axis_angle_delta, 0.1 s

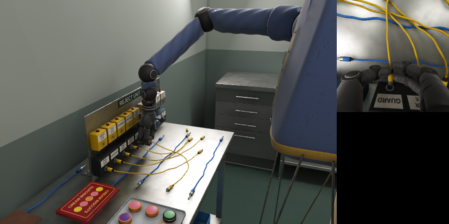R 757 -201 52, 7 0 -100, -1 100 0, 1, tips 0 -15 159, 15 5 161, -15 12 161. Base. Camera 150 938 689, 37 -86 -35, -92 -39 -2

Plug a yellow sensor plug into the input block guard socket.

position: 1.0 -0.1 -0.5; rotation: 0.19 -0.66 0.73 0.9; gripper: 0.0; thumb: 0.0 0.5 -0.3; index: 0.0 -0.4 -0.3; middle: 0.0 -0.5 -0.3
base: 0.0 0.0 0.0
